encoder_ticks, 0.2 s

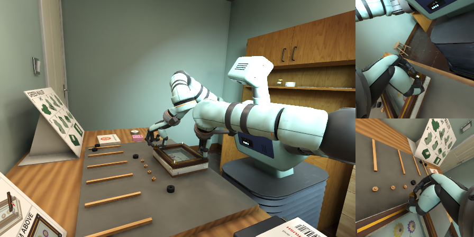R joints 142 41 -105 95 -124 112 -90, 584 -67 900, 0 1 -100, 65 -76 0, 7, tips 14 24 91, 15 51 92, 5 37 55. L joints 116 62 -77 113 -70 72 112, 440 33 883, 0 0 -100, 45 89 0, 9, tips 15 -23 91, 15 -52 92, 6 -36 55. Torso joints 85. Base. Camera 783 514 1131, -43 -88 -19, -90 43 5
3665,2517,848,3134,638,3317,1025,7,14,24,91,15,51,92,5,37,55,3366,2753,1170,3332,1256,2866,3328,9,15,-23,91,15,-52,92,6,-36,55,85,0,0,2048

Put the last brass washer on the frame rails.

3698,2567,862,3262,655,3421,1130,0,14,28,89,15,48,90,5,37,55,3372,2752,1175,3321,1265,2889,3300,18,14,-18,92,14,-60,92,6,-36,60,84,0,0,2048
